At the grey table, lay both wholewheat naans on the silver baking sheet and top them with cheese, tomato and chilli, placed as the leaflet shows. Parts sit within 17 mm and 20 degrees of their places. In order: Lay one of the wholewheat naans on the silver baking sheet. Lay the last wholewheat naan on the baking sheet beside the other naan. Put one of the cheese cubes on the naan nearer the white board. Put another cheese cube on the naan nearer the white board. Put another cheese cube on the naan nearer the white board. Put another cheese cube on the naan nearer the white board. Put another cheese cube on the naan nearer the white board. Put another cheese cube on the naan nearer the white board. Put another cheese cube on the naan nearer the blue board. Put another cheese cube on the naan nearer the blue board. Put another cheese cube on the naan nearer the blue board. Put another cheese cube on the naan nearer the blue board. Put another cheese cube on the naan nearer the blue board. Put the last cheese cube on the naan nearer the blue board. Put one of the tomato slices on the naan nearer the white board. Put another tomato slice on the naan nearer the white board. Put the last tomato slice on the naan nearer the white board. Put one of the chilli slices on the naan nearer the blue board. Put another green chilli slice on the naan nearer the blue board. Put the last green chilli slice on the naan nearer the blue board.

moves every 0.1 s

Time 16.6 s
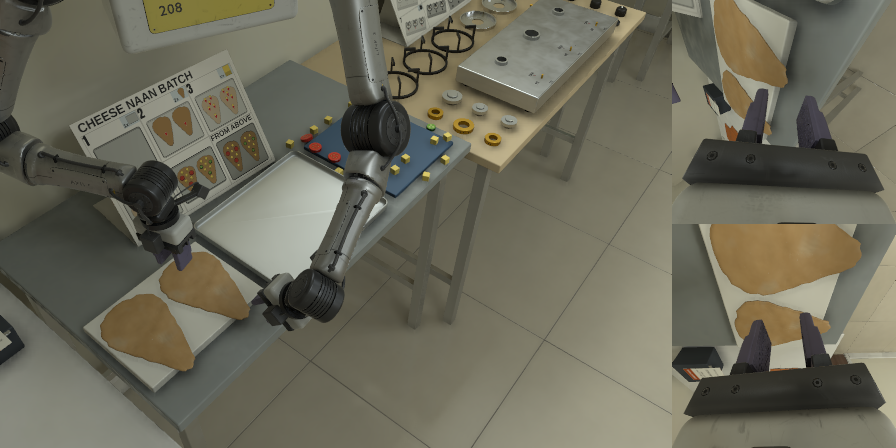C547 R424732445506600496590493456036e344674468 L468748427445572542558569458036e519678476

R478528550500514498500 L488508499
R479526546500513499500
R483520536500510500500
R490513525500507499500
R495506512
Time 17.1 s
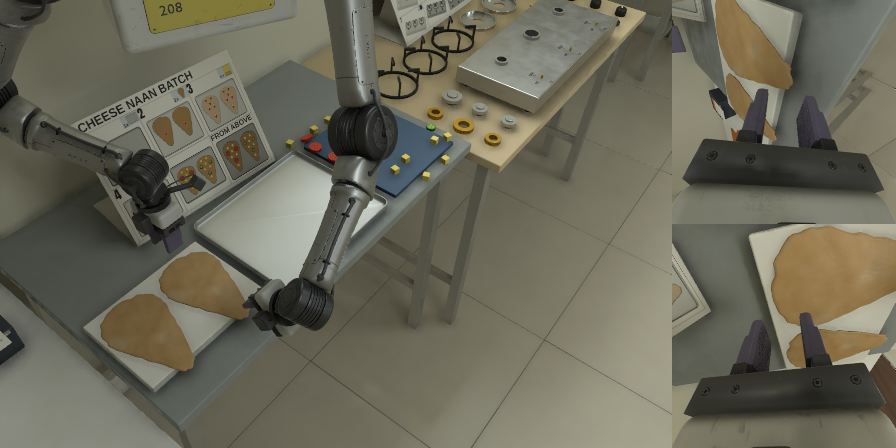C547 R415744465507600495579491439036e339668488 L465750427444570544556571457036e515677473

R498502504500501500500
Re499501497 L500500500
hold
hold
B500501500
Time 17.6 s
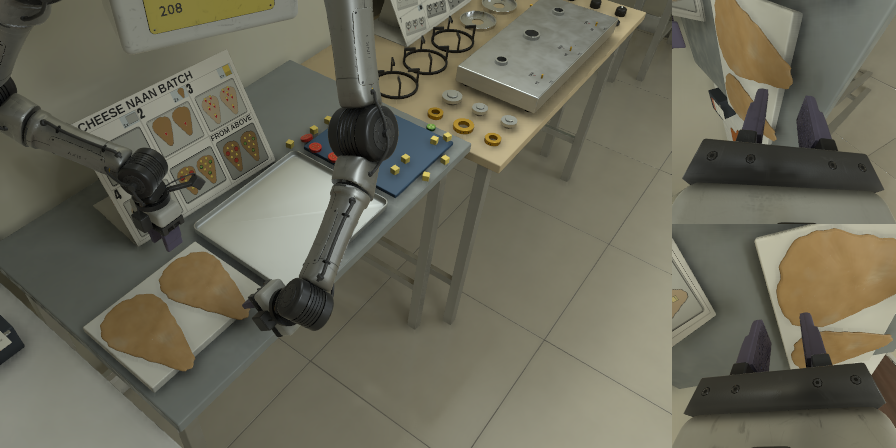C547 R415744467507600495578491438036e338667488 L464750427444571544556571457036e515677474

B497508500
B492517500
B489521500
B492515500
R499500499
